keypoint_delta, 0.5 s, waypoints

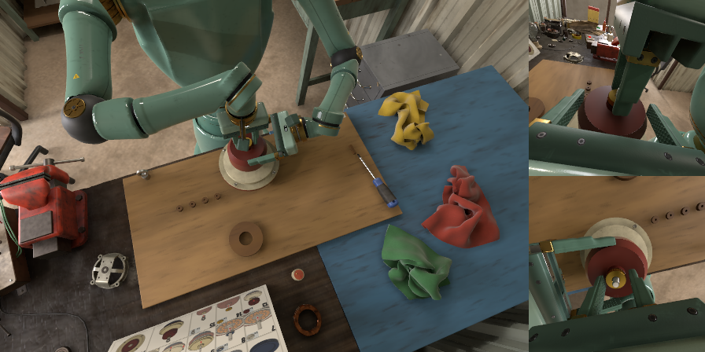R -48 612 350, 0 100 0, -96 0 -29, 38. L -38 628 351, -94 29 -15, -16 0 99, 99. Base. Camera 801, 0 93 38, 100 0 0

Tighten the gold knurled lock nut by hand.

R500499500456501500547501498 L500503500501502494499503505
